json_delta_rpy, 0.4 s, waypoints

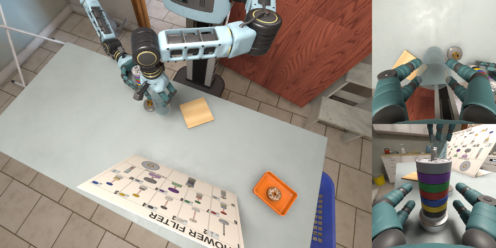R 435 -99 59, 42 90 -7, 91 -42 1, 74, tips 19 -45 131, 19 45 131, -19 45 131, -19 -45 131. L 534 64 172, 0 0 -100, -9 -100 0, 43, tips 19 29 131, 19 -30 131, -19 -31 131, -19 31 131. Base. Camera 794 294 725, -34 -17 -93, -41 91 -1

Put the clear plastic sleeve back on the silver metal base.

{"right": {"position": {"x": 0.1, "y": 0.0, "z": 0.0}, "thumb": {"thumb_x": 0.0, "thumb_y": -0.1, "thumb_z": 0.0}, "index": {"index_x": 0.0, "index_y": 0.4, "index_z": -0.1}, "middle": {"middle_x": 0.0, "middle_y": 1.1, "middle_z": -0.2}, "ring": {"ring_x": 0.0, "ring_y": -0.3, "ring_z": -0.2}}, "left": {"position": {"x": -71.6, "y": -119.0, "z": 62.9}, "rotation": {"roll": -0.4, "pitch": 0.1, "yaw": 0.0}, "grip": 0.25, "thumb": {"thumb_x": -0.1, "thumb_y": -7.0, "thumb_z": -0.9}, "index": {"index_x": 0.0, "index_y": 12.8, "index_z": -2.3}, "middle": {"middle_x": 0.0, "middle_y": 13.0, "middle_z": -2.4}, "ring": {"ring_x": 0.0, "ring_y": -12.9, "ring_z": -2.5}}, "base": {"forward": -0.2, "left": -0.2, "turn_left": 0.0}}
